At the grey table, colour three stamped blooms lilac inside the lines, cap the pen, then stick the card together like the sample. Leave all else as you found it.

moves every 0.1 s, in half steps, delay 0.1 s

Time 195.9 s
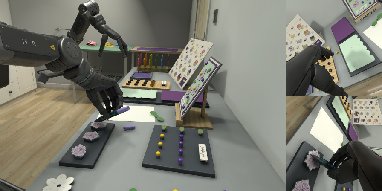C519 R475563395539591489529499596012t515532625i521559625m504559625r488559622l472556609e416500310 L464533496500600500400500507096t515512623i521394624m504394625r487393622l472396602e395528546

hold
R495498493
R494498490
R495498488
R497498489
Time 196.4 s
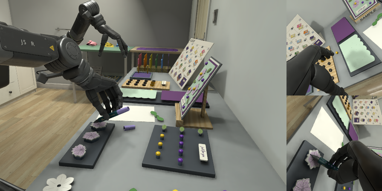C519 R474563394539591489529499596012t515532625i521559625m504559625r488559622l472556609e415500309 L464533496500600500400500507096t515512623i521394624m504394625r487393622l472396602e395528546

R497498487
R497496487e494496495
R496496487e492492494
R493498487
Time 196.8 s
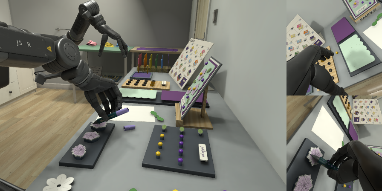C519 R474563392539591489529499596012t515532625i521559625m504559625r488559622l472556609e413499307 L464533496500600500400500507096t515512623i521394624m504394625r487393622l472396602e395528546

R497498489
R502498492
R507498495
R511498497
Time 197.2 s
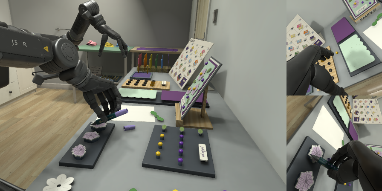C519 R474563390539591489529499596012t515532625i521559625m504559625r488559622l472556609e413499306 L464533496500600500400500507096t515512623i521394624m504394625r487393622l472396602e395528546

R508498493
R504498488
R503498490
R507498495
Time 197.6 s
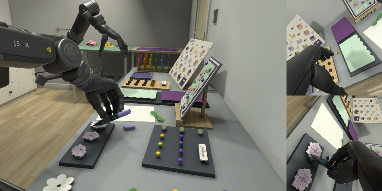C519 R476563389539591489529499596012t515532625i521559625m504559625r488559622l472556609e413500306 L464533496500600500400500507096t515512623i521394624m504394625r487393622l472396602e395528546

R507498495
R507498490
R506498489
R506496492
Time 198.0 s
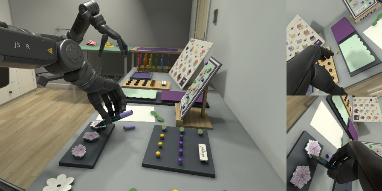C519 R478563388539591489529499596012t515532625i521559625m504559625r488559622l472556609e413500306 L464533496500600500400500507096t515512623i521394624m504394625r487393622l472396602e395528546

R507498499
R506498505
R507498508
R506498505
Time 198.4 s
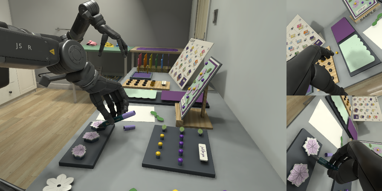C519 R479563388539591489529499596012t515532625i521559625m504559625r488559622l472556609e414500307 L464533496500600500400500507096t515512623i521394624m504394625r487393622l472396602e395528546

R508498502
R507498499
R508498502
R507498504
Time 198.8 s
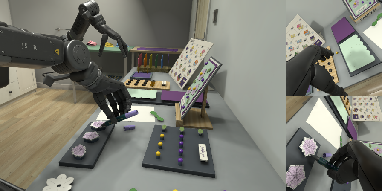C519 R481563389539591489529499596012t515532625i521559625m504559625r488559622l472556609e415501308 L464533496500600500400500507096t515512623i521394624m504394625r487393622l472396602e395528546

R510496503
R511496501
R507498504
R501498507
